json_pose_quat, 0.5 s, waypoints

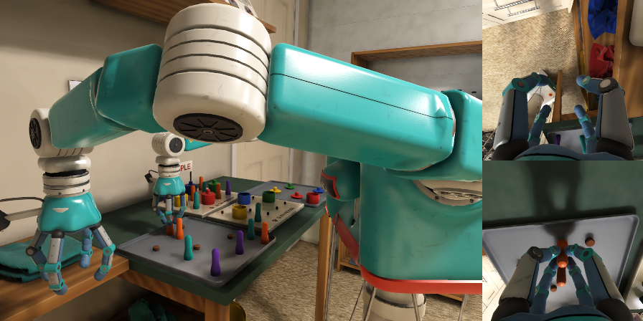R 553 -170 49, 0 0 -100, -97 -23 0, 13, tips 0 -13 124, 13 0 125, 0 13 125, -13 0 124. L 575 244 112, 0 0 -100, 99 13 0, 60, tips 0 37 123, 37 0 123, 0 -37 123, -37 0 123. Base. Camera 289 676 363, 8 -98 -16, -100 -8 1
{"right": {"position": [0.553, -0.170, 0.049], "rotation": [0.001, -0.783, 0.622, -0.003], "gripper": 0.013, "thumb": [0.000, -0.013, 0.124], "index": [0.013, 0.000, 0.125], "middle": [0.000, 0.013, 0.125], "ring": [-0.013, 0.000, 0.124]}, "left": {"position": [0.575, 0.244, 0.112], "rotation": [0.000, -0.659, -0.752, -0.003], "gripper": 0.060, "thumb": [0.000, 0.037, 0.123], "index": [0.037, 0.000, 0.123], "middle": [0.000, -0.037, 0.123], "ring": [-0.037, 0.000, 0.123]}, "base": [0.000, 0.000, 0.000]}

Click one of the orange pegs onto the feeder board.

{"right": {"position": [0.549, -0.176, 0.067], "rotation": [0.001, -0.780, 0.626, -0.003], "gripper": 0.000, "thumb": [0.000, 0.021, 0.091], "index": [-0.032, 0.000, 0.071], "middle": [0.000, -0.033, 0.070], "ring": [0.031, 0.000, 0.073]}, "left": {"rotation": [0.004, -0.656, -0.755, -0.003]}, "base": [0.000, 0.000, 0.001]}
